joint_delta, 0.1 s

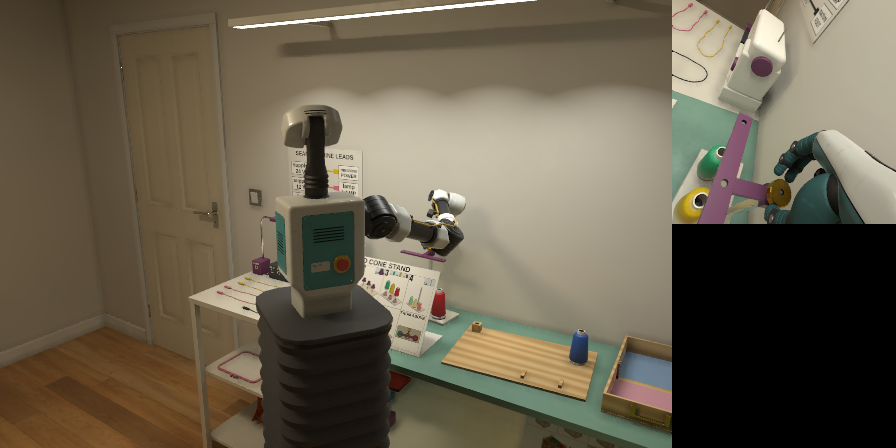R joints 30 62 64 74 -75 -35, 459 -639 268, 0 0 -100, 98 20 0, 32, tips 15 23 124, 24 70 126, 6 71 126, -10 40 66, -22 39 59. Torso joints 451. Base. Camera -1302 430 912, 90 -34 -26, -36 -93 -2

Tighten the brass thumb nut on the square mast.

R500500500498500503499t500500500i500500500m500500500r500500500l500500500 B500500500
